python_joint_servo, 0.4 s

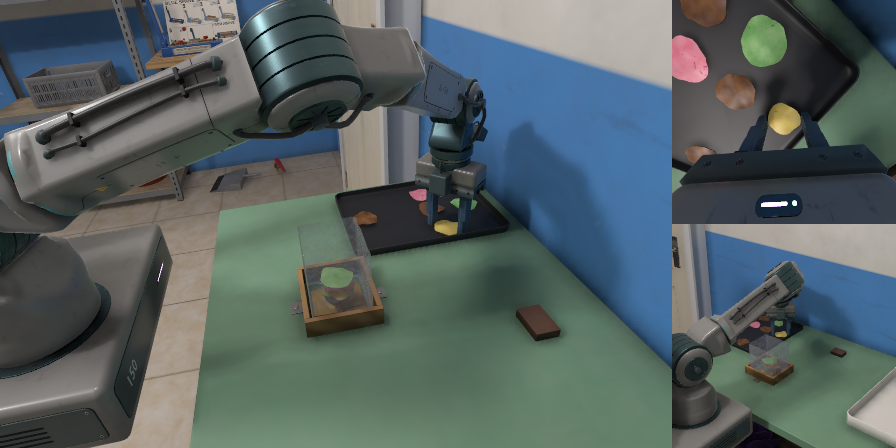R joints 11 69 54 71 -57 66 6, 674 172 19, 0 0 -100, 64 -77 1, 48. Torso joints 502. Base. Camera 389 -451 451, 11 84 -53, 98 -18 -9
arm.servo_j([0.199, 1.212, 0.950, 1.247, -0.990, 1.155, 0.113])
arm.gripper.move(0.048)
torso.move(0.502)
base.move(0.000, 0.000, 0.000)

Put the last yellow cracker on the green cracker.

arm.servo_j([0.206, 1.184, 0.960, 1.253, -0.972, 1.174, 0.112])
